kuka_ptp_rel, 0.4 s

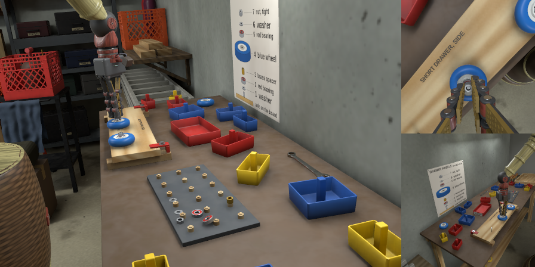R joints -30 3 35 101 0 41 -97, 455 245 93, 0 0 -100, -80 -59 0, 12. Torso joints 210. Base. Camera 274 -959 387, 35 88 -31, 92 -39 -7

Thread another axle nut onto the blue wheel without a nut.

PTP_REL {A1 -0.05, A2 -0.02, A3 0.00, A4 0.07, A5 -0.28, A6 -0.14, A7 45.78}
GRIP(7.3)
